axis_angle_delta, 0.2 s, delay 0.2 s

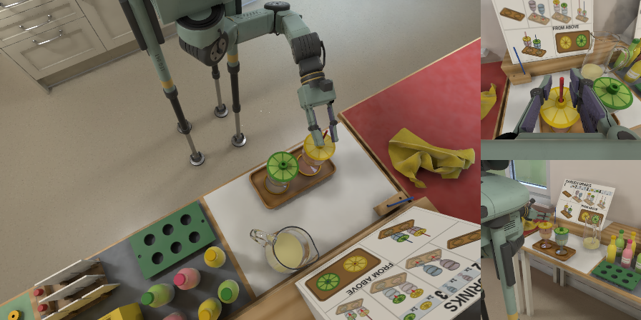R 637 177 229, 90 -18 -40, -20 -98 0, 32. Base. Camera 841 -172 905, -34 15 -93, 44 90 -1

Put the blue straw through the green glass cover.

position: -0.5 0.1 1.3; rotation: 0.03 0.97 0.24 0.1
base: 0.0 0.0 0.0
